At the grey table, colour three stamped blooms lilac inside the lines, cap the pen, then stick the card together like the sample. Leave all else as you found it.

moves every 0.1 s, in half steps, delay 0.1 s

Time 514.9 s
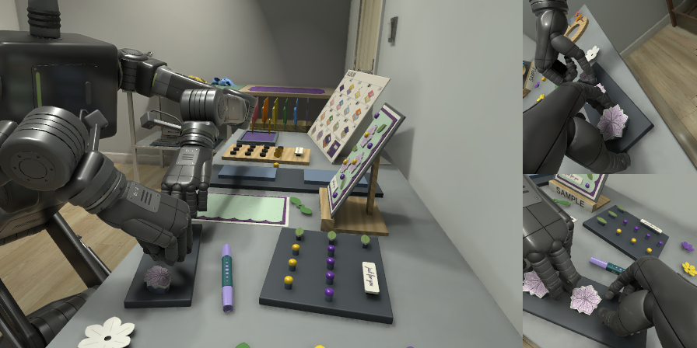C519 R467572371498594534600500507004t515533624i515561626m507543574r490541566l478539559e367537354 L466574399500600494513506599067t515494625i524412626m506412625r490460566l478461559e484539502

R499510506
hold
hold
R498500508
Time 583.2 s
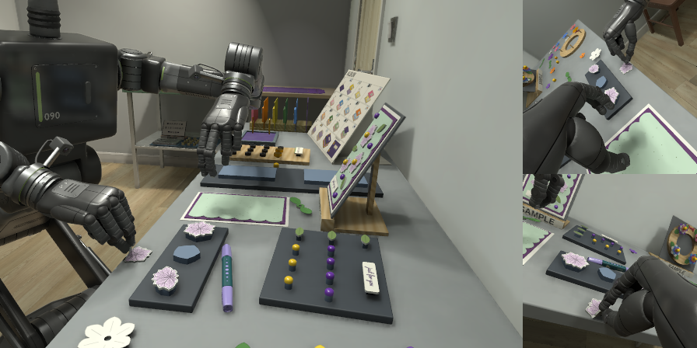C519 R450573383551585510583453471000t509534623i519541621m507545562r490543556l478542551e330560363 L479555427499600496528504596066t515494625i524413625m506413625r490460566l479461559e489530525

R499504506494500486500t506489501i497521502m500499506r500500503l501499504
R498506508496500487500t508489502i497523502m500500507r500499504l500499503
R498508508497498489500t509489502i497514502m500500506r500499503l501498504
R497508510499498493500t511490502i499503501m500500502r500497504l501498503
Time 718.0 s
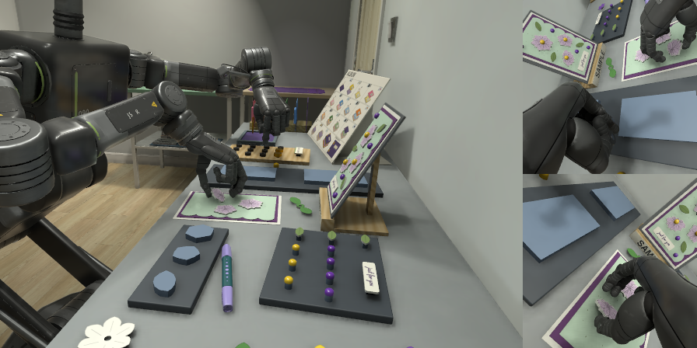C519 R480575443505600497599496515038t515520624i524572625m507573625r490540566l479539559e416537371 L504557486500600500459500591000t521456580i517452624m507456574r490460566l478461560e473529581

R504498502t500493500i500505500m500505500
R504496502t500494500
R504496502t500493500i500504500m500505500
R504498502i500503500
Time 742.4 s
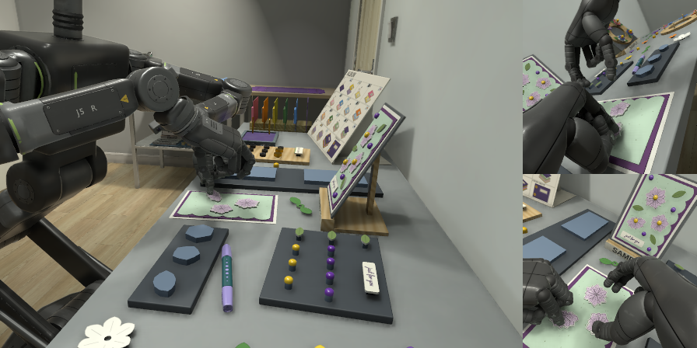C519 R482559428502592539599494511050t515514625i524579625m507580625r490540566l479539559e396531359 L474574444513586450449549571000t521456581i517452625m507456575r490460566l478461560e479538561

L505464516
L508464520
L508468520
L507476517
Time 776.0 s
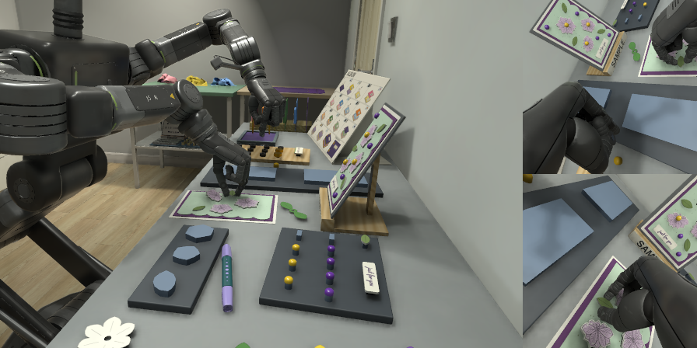C519 R485575445500600500600500508002t515534625i516560626m507543567r490541560l479540554e423522373 L502552490500600499438500578000t521456580i518454624m507456575r490460566l478461560e465485583

Rt500498500
Rt500498500i500502500
Rt500497500i500502500
Rt500497500i499503500
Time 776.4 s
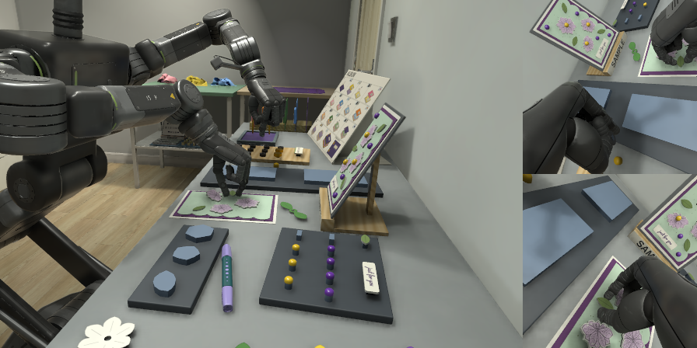C519 R485575445500600500600500508004t515533625i516561626m507543567r490541560l479540554e423522373 L502552490500600499438500578000t521456580i518454624m507456575r490460566l478461560e465485583

Rt500497500
Rt500497500
Ri500502499
Rt500495500i499504499
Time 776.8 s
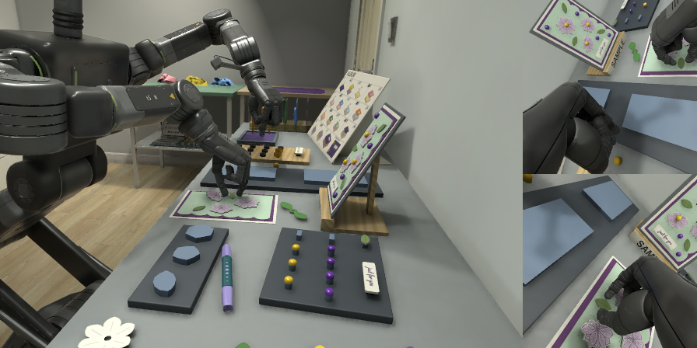C519 R485575445500600500600500508007t515531625i515563626m507543567r490541560l479540554e423522373 L502552490500600499438500578000t521456580i518454624m507456575r490460566l478461560e465485583

Rt500493500i499506500m500500502r500500502l500500502
Ri500502500l500499504
Rt500495499
Rm500500502r500500502
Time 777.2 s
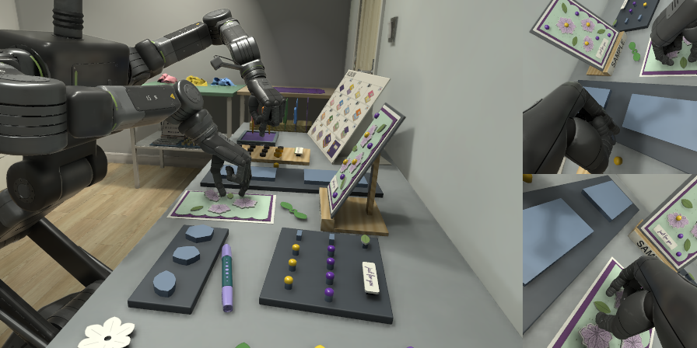C519 R485575445500600500600500508015t515525625i515567625m507543568r490541561l478539557e423522373 L502552490500600499438500578000t521456580i518454624m507456575r490460566l478461560e465485583

Rt500499499l500500502
Rt500502500m500500502r500500502
Rt500503500i500499500m499500502r499500502
Rt500503501m499500502l501500501
Rm500500502r500500502
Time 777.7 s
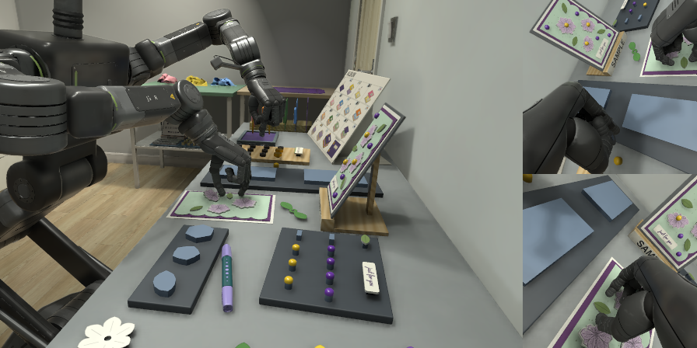C519 R485575445500600500600500508014t515526624i515567625m506543571r490541564l478539559e423522373 L502552490500600499438500578000t521456580i518454624m507456575r490460566l478461560e465485583

Rm500500502r500499501
Rt500501500m500501503r500499501
Rm500500502r500499501
R498496499m500501502
R498492499m500500501
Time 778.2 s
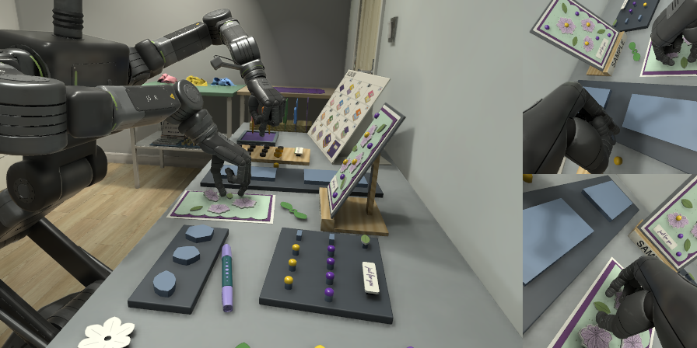C519 R485575445500600500600500508012t515528625i515566625m506543574r490540566l479539560e423522373 L502552490500600499438500578000t521456580i518454624m507456575r490460566l478461560e465485583

R498486499
R497484501
R495484502499500502500
R491486500498500508500
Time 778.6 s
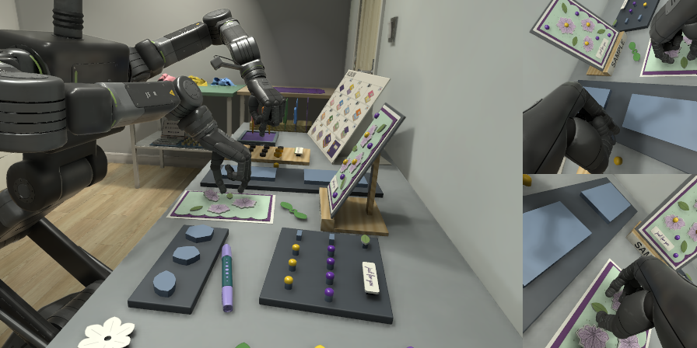C519 R485573445500600500600500508012t515528624i515566625m506543574r490540566l479539560e423520373 L502552490500600499438500578000t521456580i518454624m507456575r490460566l478461560e465485583

R485488499500500513500
R481494497500500518500
R479498498500500518500
R482502500499500515500
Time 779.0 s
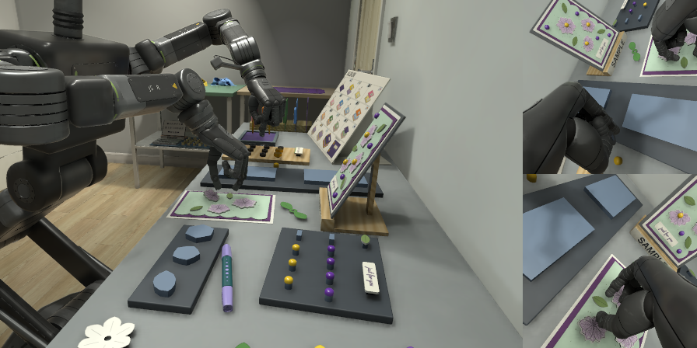C519 R481572444489599499599511508012t515528624i515566625m506543574r490540566l479539560e423518373 L502552490500600499438500578000t521456580i518454624m507456575r490460566l478461560e465485583

R487508500499500511500
R491510500498498508500
R494512499
R497508501
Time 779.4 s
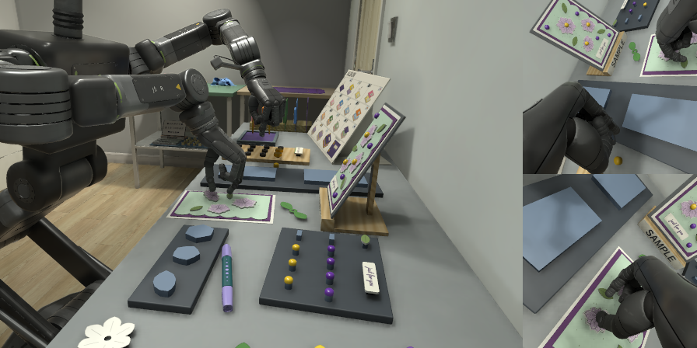C519 R479574444483598498598517509012t515528624i515566625m506543574r490540566l479539560e424519374 L502552490500600499438500578000t521456580i518454624m507456575r490460566l478461560e465485583

R497506501
hold
R496498500
R496490500i500501501
R498480499
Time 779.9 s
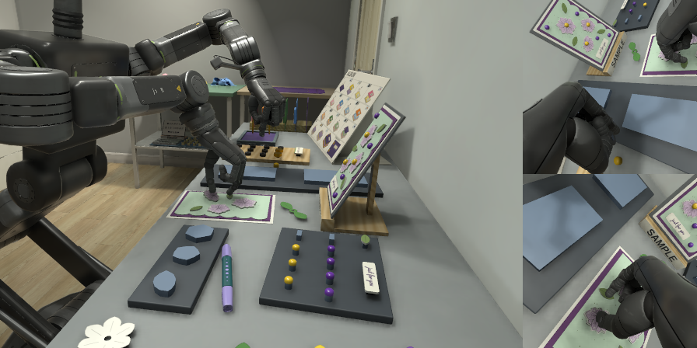C519 R479574444483598498598517509012t515528624i515566625m506543574r490540566l479539560e424519374 L502552490500600499438500578000t521456580i518454624m507456575r490460566l478461560e465485583

R503470495501502498500
R507464486501504498500i500499500
R518464473501506498500e492478494
R531466457499508497500
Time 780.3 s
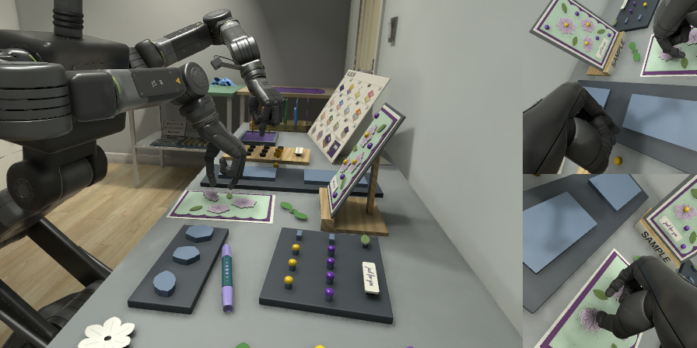C519 R481567442483599499598517506012t515528624i515566626m506543574r490540566l479539560e423516373 L502552490500600499438500578000t521456580i518454624m507456575r490460566l478461560e465485583

R545470440500512496500
R552476426501516494500
R559480416500518491500
R563484413498518490500
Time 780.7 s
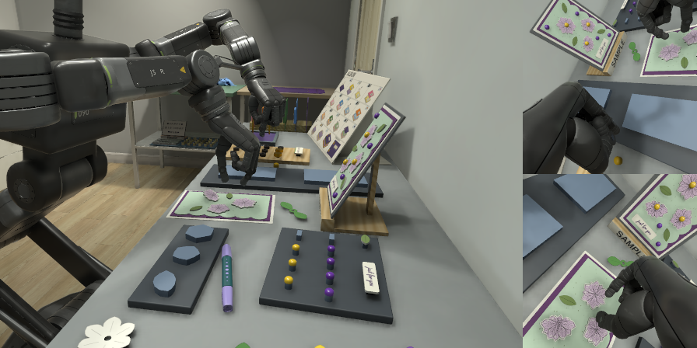C519 R492563428487599501599513496012t515528624i515566626m506543574r490540566l479539560e419514370 L502552490500600499438500578000t521456580i518454624m507456575r490460566l478461560e465485583

R565486414497518492500e494496495
R566484412499520493500e500494500
R564484411499520493500e502496501
R563484413497520492500e508498506
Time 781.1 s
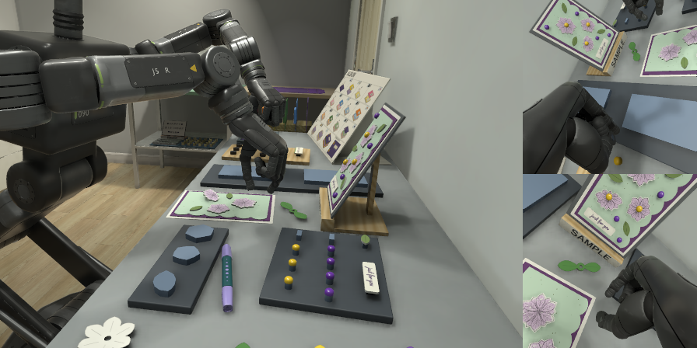C519 R504560412492600502598509485012t515528624i515566626m506543574r490540566l479539560e419513370 L502552490500600499438500578000t521456580i518454624m507456575r490460566l478461560e465485583

R563486413497518492500e514500512
R564482416497518492500e519500516
R556486426497516492500e520500517
R547490436497514492500
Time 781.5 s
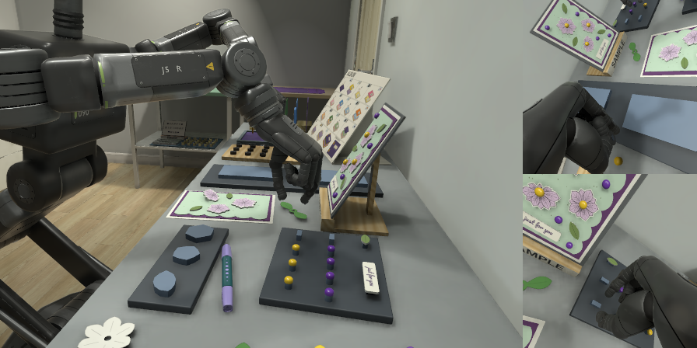C519 R518557394497600501596504472012t515528624i515566626m506543574r490540566l479539560e422513372 L502552490500600499438501578000t521456580i518454624m507456575r490460566l478461560e465485583

R536490453498512495500
R523492469497508496500
R511494483
hold
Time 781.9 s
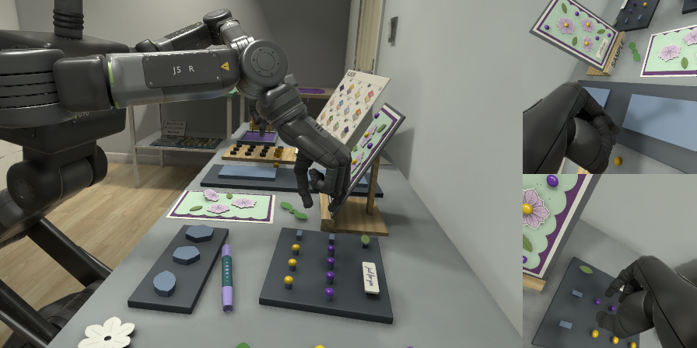C519 R525556385500600500594500465012t515528624i515566626m506543574r490540566l479539560e425513375 L502552490500600499438500578000t521456580i518454624m507456575r490460566l478461560e465485583

R500498500
hold
hold
B500499501
B499490511
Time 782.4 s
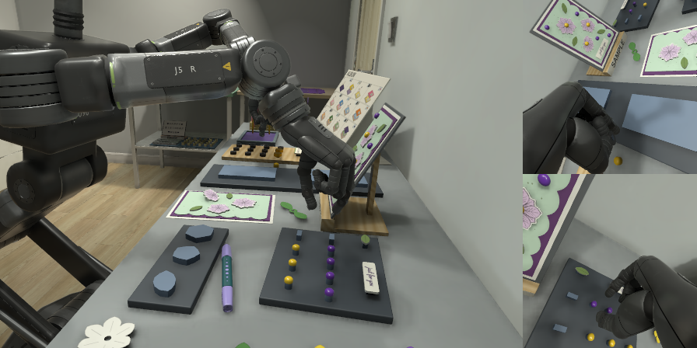C519 R525556385500600500594500465012t515528624i515566626m506543574r490540566l479539560e425513375 L502552490500600499438500578000t521456580i518454624m507456575r490460566l478461560e465485583

B499476527
B499463542
B499458546
B498461541
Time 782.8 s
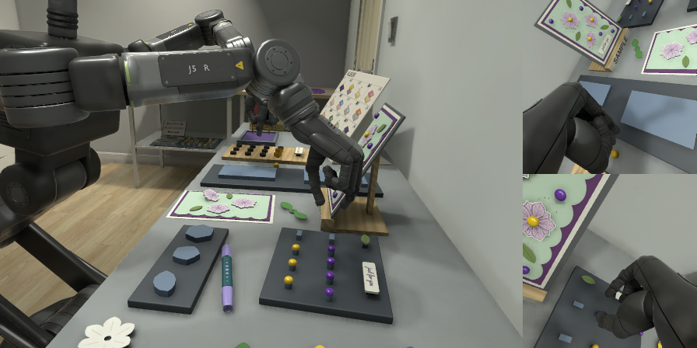C519 R531556389500600500597500474012t515528624i515566626m506543574r490540566l479539560e433513368 L498552491500600499431501572000t521456580i518454624m507456575r490460566l478461560e451485579

B499475527
hold
hold
hold
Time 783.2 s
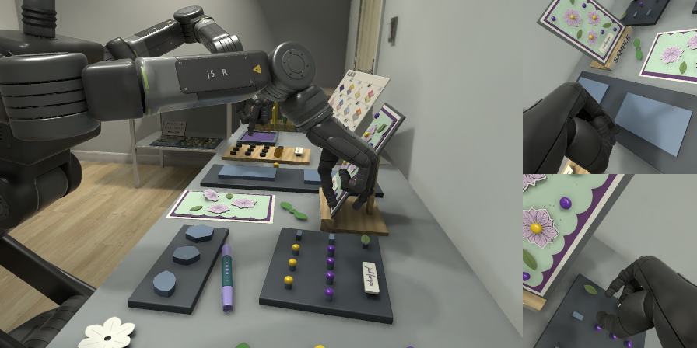C519 R535557390500600500598500480012t515528624i515566626m506543574r490540566l479539560e438513365 L495552490500600500426500568000t521456580i518454624m507456575r490460566l478461560e444485577

R496496500
hold
hold
hold
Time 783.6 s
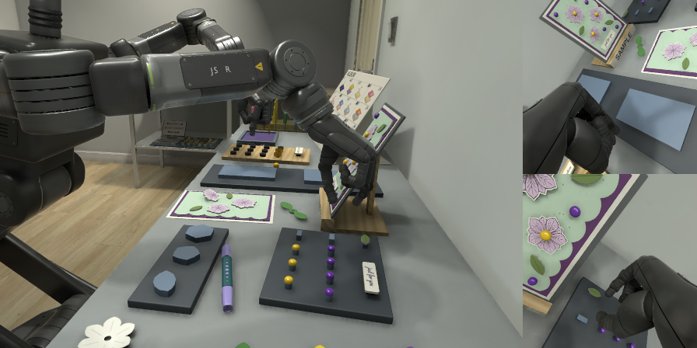C519 R535556391500600500598500480012t515528624i515566626m506543574r490540566l479539560e437513365 L495552491500600499427500568000t521456580i518454624m507456575r490460566l478461560e444485577

hold
hold
hold
hold
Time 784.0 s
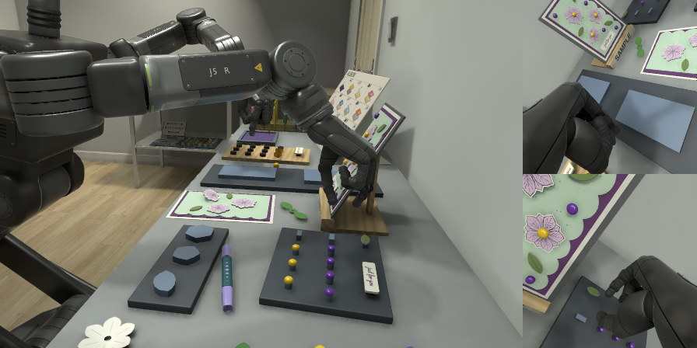C519 R535556391500600500598500480012t515528624i515566626m506543574r490540566l479539560e437513365 L496552491500600499426500568000t521456580i518454624m507456575r490460566l478461560e444485577

R505498498
R513498497
R522498498
R524496497
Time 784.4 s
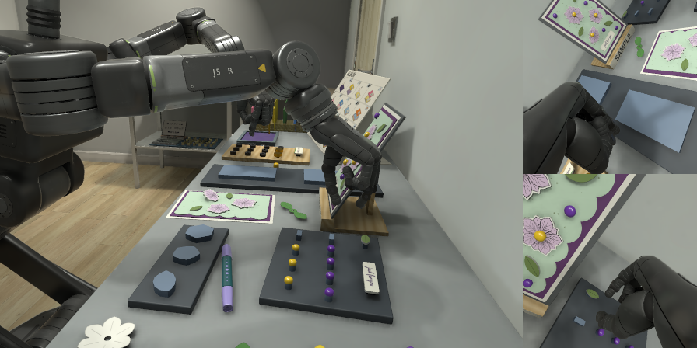C519 R537556391500600500598500480012t515528624i515566626m506543574r490540566l479539560e439513368 L496552491500600499426500568000t521456580i518454624m507456575r490460566l478461560e444485577

R527496496
R527496496
R523498499
R517498498
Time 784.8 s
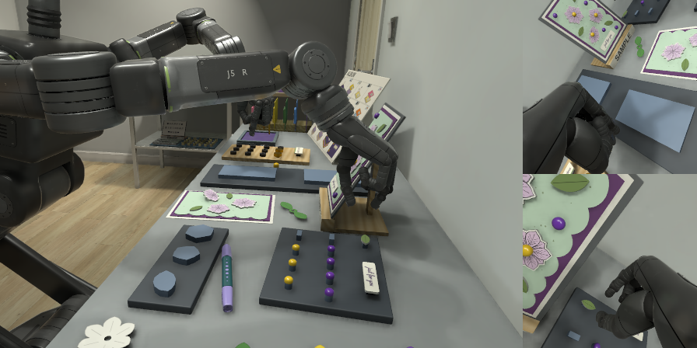C519 R543556390500600500598500480012t515528624i515566626m506543574r490540566l479539560e443514373 L496552491500600499426500568000t521456580i518454624m507456575r490460566l478461560e444485577

hold
hold
R497496501
hold
hold
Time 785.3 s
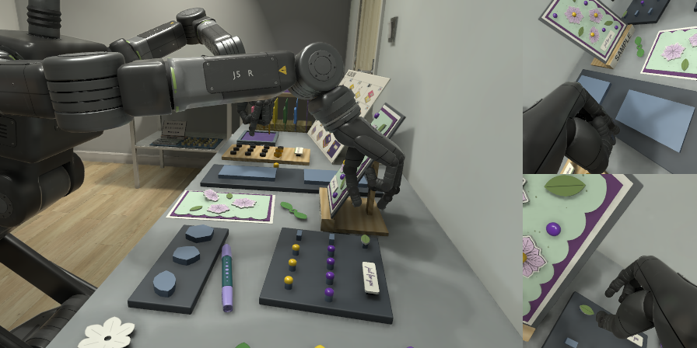C519 R544556390500600500598500480012t515528624i515566626m506543574r490540566l479539560e444514375 L496552491500600499426500568000t521456580i518454624m507456575r490460566l478461560e444485577

hold
R498506499
R498516499
R498534499
R497544501
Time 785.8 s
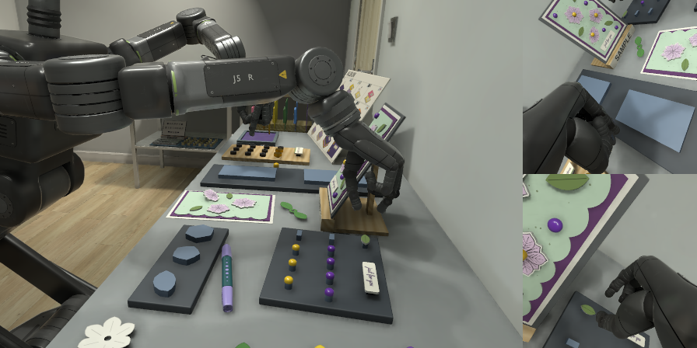C519 R545560390500600500598500480012t515528624i515566626m506543574r490540566l479539560e444516375 L496552491500600499426500568000t521456580i518454624m507456575r490460566l478461560e444485577

R497552501
R497548501
R498538499
R498528499
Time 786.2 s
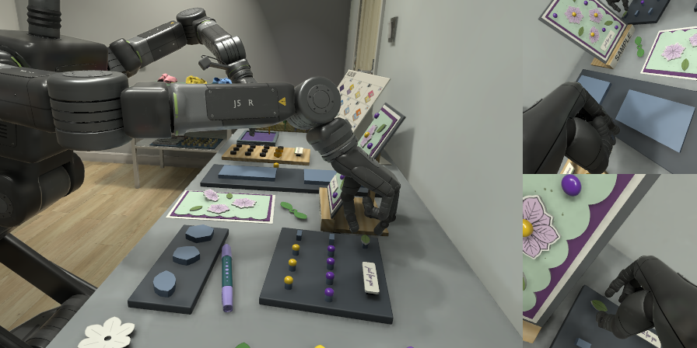C519 R545570390500600500598500480012t515528624i515566626m506543574r490540566l479539560e444521374 L496552491500600499426500568000t521456580i518454624m507456575r490460566l478461560e444485577

R497516501
R497508501
hold
hold
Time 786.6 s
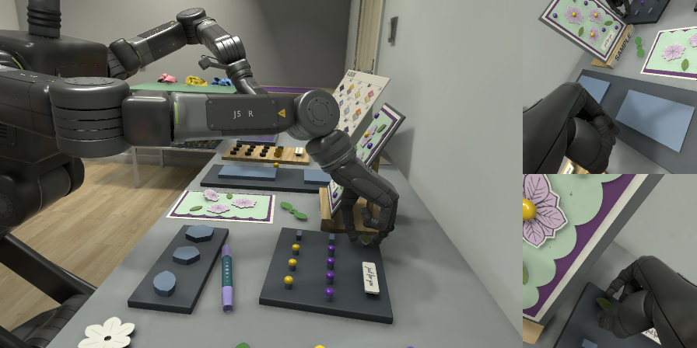C519 R545572390500600500598500480012t515528624i515566626m506543574r490540566l479539560e444522375 L496552491500600499426500568000t521456580i518454624m507456575r490460566l478461560e444485577

Rt500503500i500496500
Rt500505500i500494500
Rt500505500i500494500
Rt500505500i501493500
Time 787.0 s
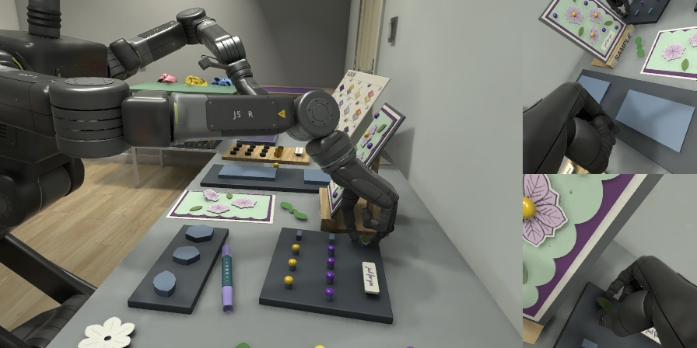C519 R545572390500600500598500480005t515532624i515561626m506543574r490540566l479539560e444522374 L496552491500600499426500568000t521456580i518454624m507456575r490460566l478461560e444485577

Rt500505500i501493500
Rt500505500i500498499
Rt500503499i501494498
Rt500506498i501491497m500500497r500500497l500500498
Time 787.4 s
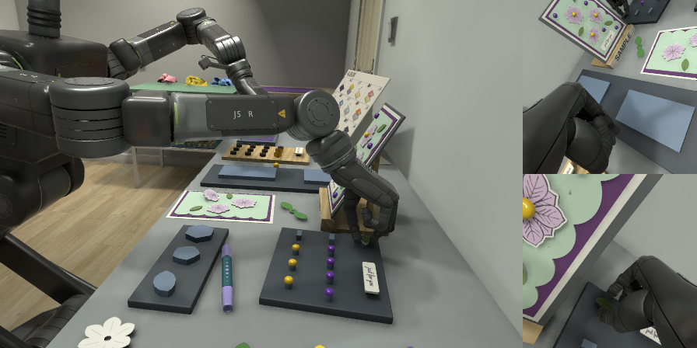C519 R545572390500600500598500480003t515534625i515560626m506543575r490540566l479539560e444522375 L496552491500600499426500568000t521456580i518454624m507456575r490460566l478461560e444485577

Rl500500497
Rm500500497r500500497
Rt501505498m500500497r500500497l501500497
hold
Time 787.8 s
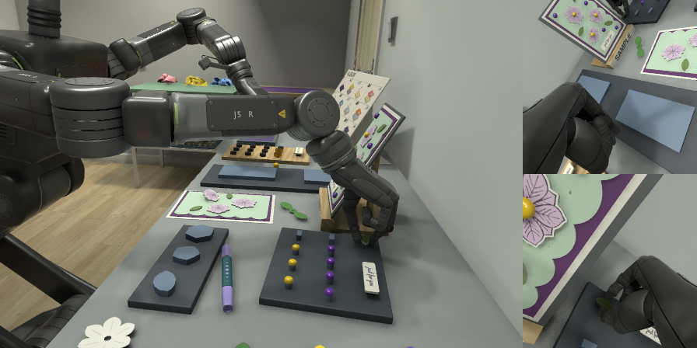C519 R545572390500600500598500480002t515534625i516559626m506544571r490540563l479539557e444522375 L496552491500600499426500568000t521456580i518454624m507456575r490460566l478461560e444485577

Rm500500497r500501497l501501498
hold
Ri501494498m500500497l500501499
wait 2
R497494501e503492504
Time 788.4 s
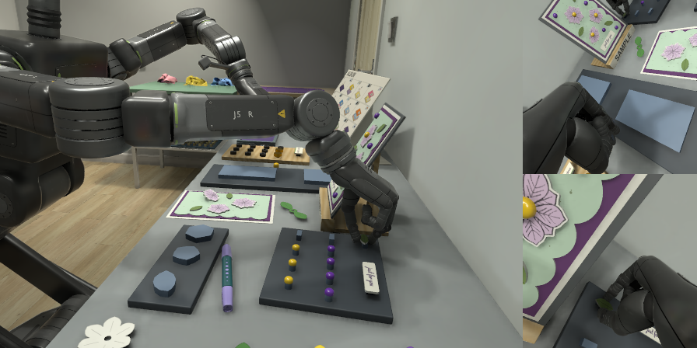C519 R544572390500600500598500480003t515533624i516558626m507544567r490541560l479540554e444522374 L496552491500600499426500568000t521456580i518454624m507456575r490460566l478461560e444485577

R497490501
R497484501
R498482499
R498474499
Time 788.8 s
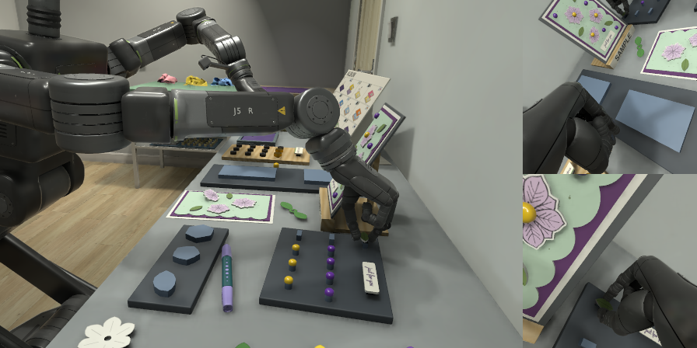C519 R544571390500600500598500480003t515533624i516558626m507544567r490541560l479540554e444520374 L496552491500600499426500568000t521456580i518454624m507456575r490460566l478461560e444485577

R498466499
R497460501
R497460501
R497474501
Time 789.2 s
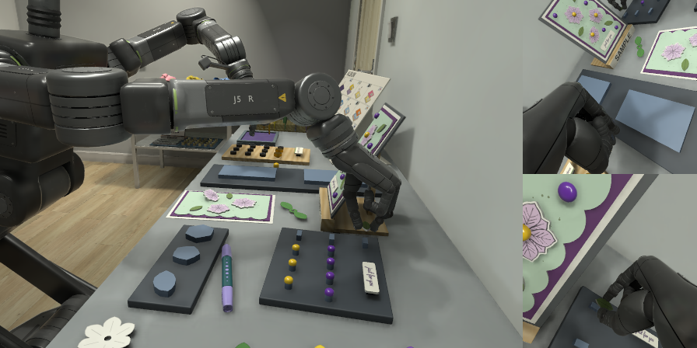C519 R545564390500600500598500480003t515533624i516558626m507544567r490541560l479540554e444517374 L496552491500600499426500568000t521456580i518454624m507456575r490460566l478461560e444485577

hold
hold
R489498503
R478498507500498500500
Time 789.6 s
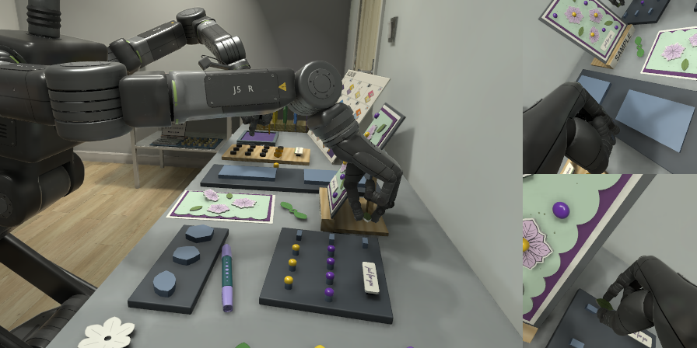C519 R544562390500600500598500480003t515533624i516558626m507544567r490541560l479540554e443517374 L496552491500600499426500568000t521456580i518454624m507456575r490460566l478461560e444485577

R458498512500494500500
R441498519500490500500
R418496527500484500500e453496438
R406496534502482501500e444494435
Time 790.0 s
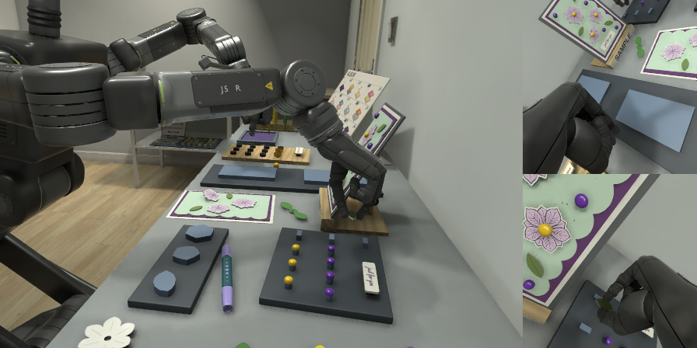C519 R535562393500600499599500485003t515533624i516558626m507544567r490541560l479540554e436517364 L496552491500600499426500568000t521456580i518454624m507456575r490460566l478461560e444485577

R393496541502478501500e442496438
R391496545502474501500e445500449
R392498548502470501500e447500455
R396498552501466503500
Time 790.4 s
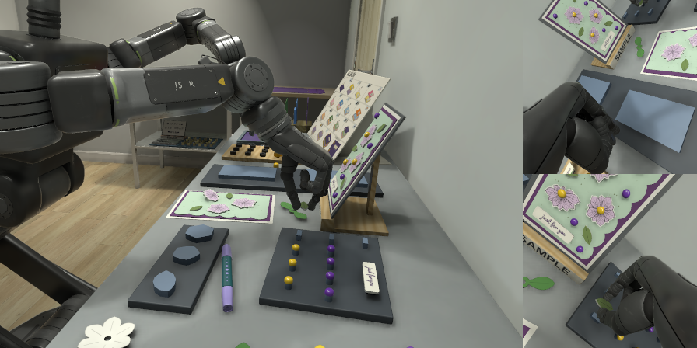C519 R512562402501600500600499504003t515533624i516558626m507544567r490541560l479540554e424516352 L495552491500600499426501568000t521456580i518454624m507456575r490460566l478461560e444485577

R406498560499462502500
R421496565500456500500
R448498565502452501500
R473496560501452503500
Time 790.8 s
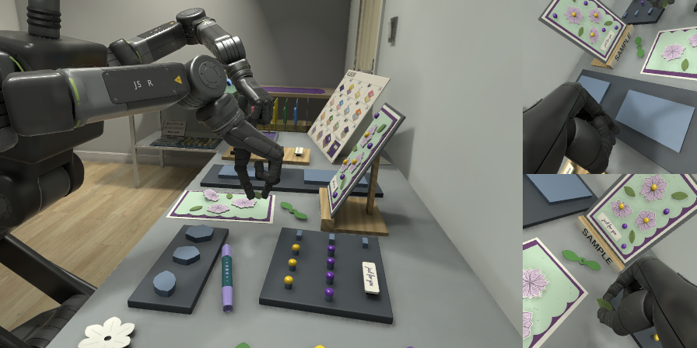C519 R497562413501600500596499529003t515533624i516558626m507544567r490541560l479540554e419517348 L495552491500600499426500568000t521456580i518454624m507456575r490460566l478461560e444485577

R497496555502458501500
R511496544500464500500
R518498530500474500500
R518498518500484500500e520496517
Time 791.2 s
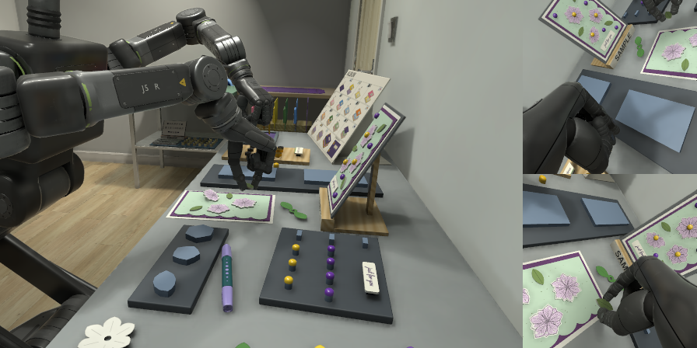C519 R497562423500600500584500554003t515533624i516558626m507544567r490541560l479540554e424518352 L496552491500600499426500568000t521456580i518454624m507456575r490460566l478461560e444485577

R510498507
hold
R497498501500498500500
hold
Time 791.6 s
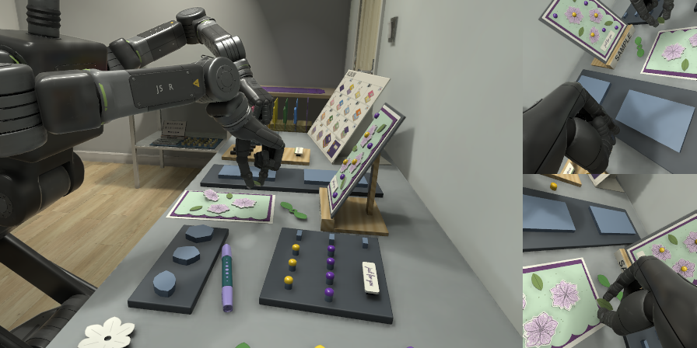C519 R499562425500600500581500558003t515533624i516558626m507544567r490541560l479540554e425517353 L495552491500600499426500568000t521456580i518454624m507456575r490460566l478461560e444485577

hold
R498498499
R498502499
R498510499
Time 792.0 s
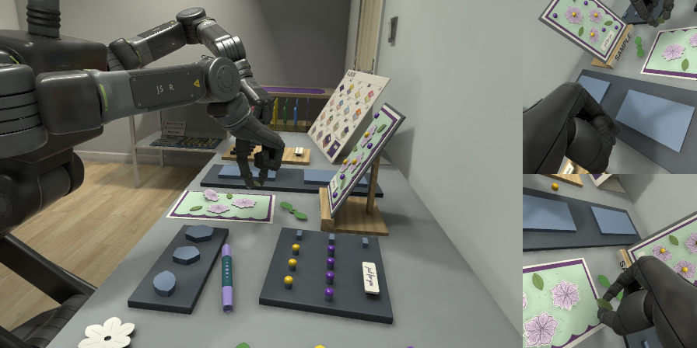C519 R499562425500600500581500559003t515533624i516558626m507544567r490541560l479540554e425517353 L496552491500600499426500568000t521456580i518454624m507456575r490460566l478461560e444485577

R500524500
R502538501
R502544501
R502542501
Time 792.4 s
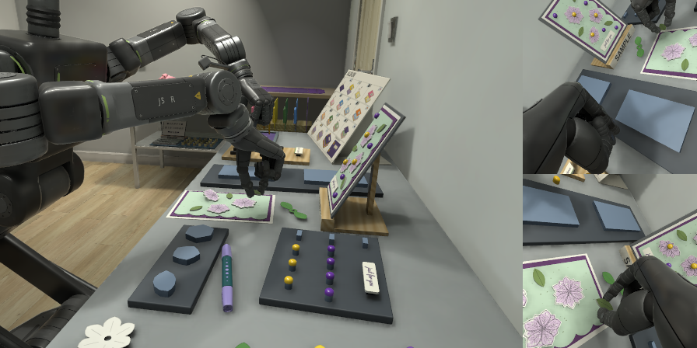C519 R499569425500600500581500559003t515533624i516558626m507544567r490541560l479540554e426521353 L496552491500600499426500568000t521456580i518454624m507456575r490460566l478461560e444485577

R500532500
R498524499
R497514501
R497508501
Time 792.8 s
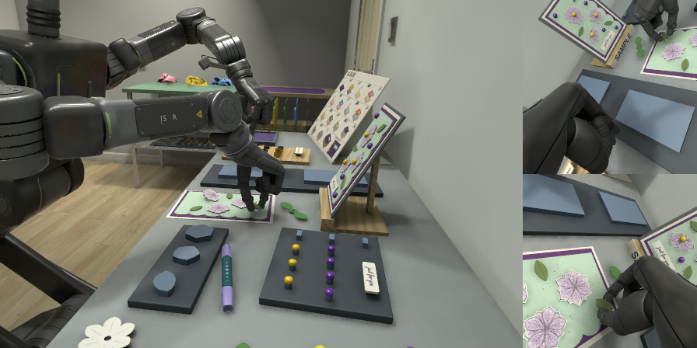C519 R499575425500600500581500559003t515533624i516558626m507544567r490541560l479540554e426523354 L495552491500600499426500568000t521456580i518454624m507456575r490460566l478461560e444485577

R499504502t501503499i500497499
Rt499500500i500499500
Rt500499500i500501500
Rt500499500i500503500
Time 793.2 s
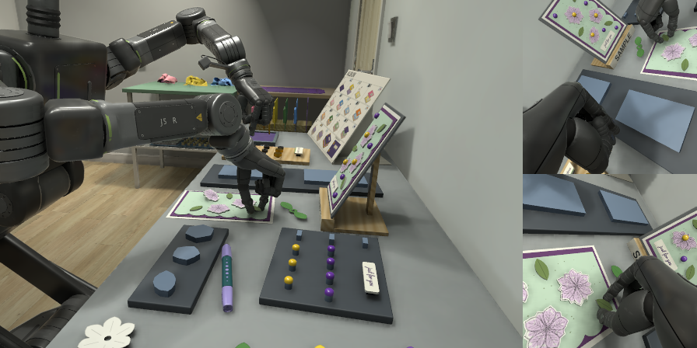C519 R499575425500600500581500559004t515531625i516557626m507544567r490541560l479540554e426524354 L495552491500600499426500568000t521456580i518454624m507456575r490460566l478461560e444485577

R498500499t500499500
hold
Rt501495500i499508500m500500501r500500501l500500501
Rt500494500i498510500m500500502r500500502l500500502
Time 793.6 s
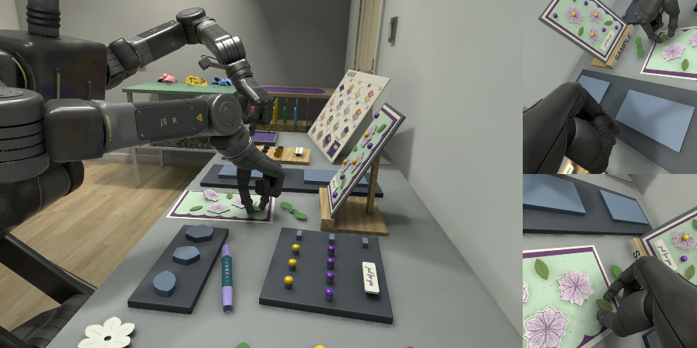C519 R499575425500600500581500559007t515530624i516560625m507544567r490541560l479540554e426524354 L496552491500600499426500568000t521456580i518454624m507456575r490460566l478461560e444485577

Rt500493500i498510500r500501503l500500503
Ri499507500m500500502r500501503l500500502
Rt500496500m500500502r500500502l500500502
Rt500501500i500501500m500500506r500499503l500499503
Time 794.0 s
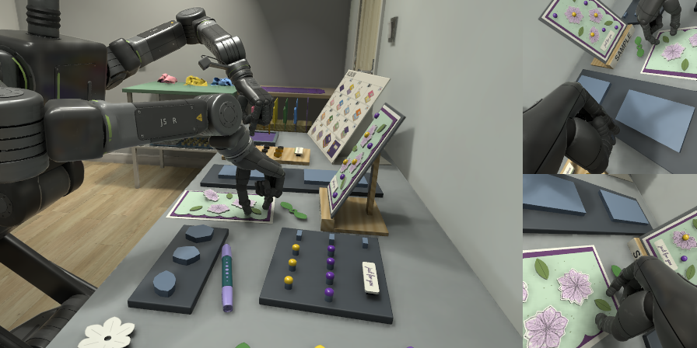C519 R499575425500600500581500559017t515524624i515569625m507544570r490541564l478540558e426524354 L495552491500600499426500568000t521456580i518454624m507456575r490460566l478461560e444485577

Rt500505499i500497499m500500504l501499502
Rt500508499i501494499m499500500r500500499l501500499
Rm500500497r500500497
Rm500500497l500500497
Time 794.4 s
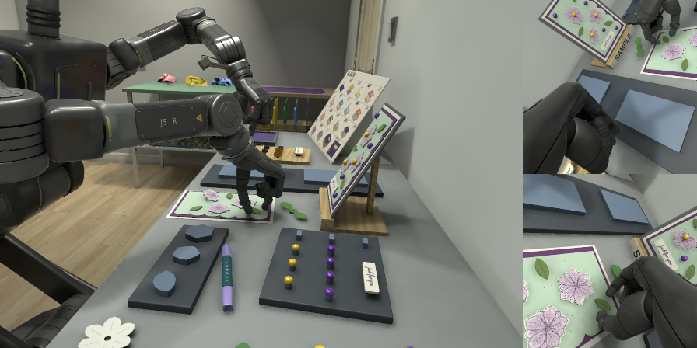C519 R499576425500600500581500559009t515530624i516565624m506543571r490541564l479540558e426524354 L496552491500600499426500568000t521456580i518454624m507456575r490460566l478461560e444485577

Rm500500497r500500497l500500498
Rt500502500i500498500m500500497r500500497l500500498
R497494501l500500498
R497492501t500502500m500501498r499501498l500501498
R500488500t500495501i499503501m500499504r500498504l500499503
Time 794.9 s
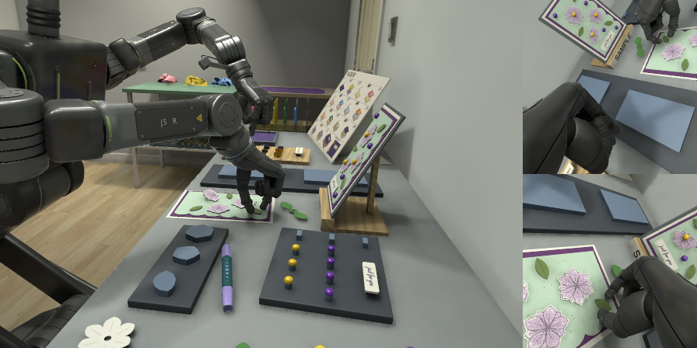C519 R499575425500600500581500559005t515533623i516562624m507543567r490541560l479540555e426524354 L496552491500600499426500568000t521456580i518454624m507456575r490460566l478461560e444485577

R500486500t500495501
R498484499
R494484499499500502500m500500502r500500502l500500502
R489488494497500505500m500500502r500501501
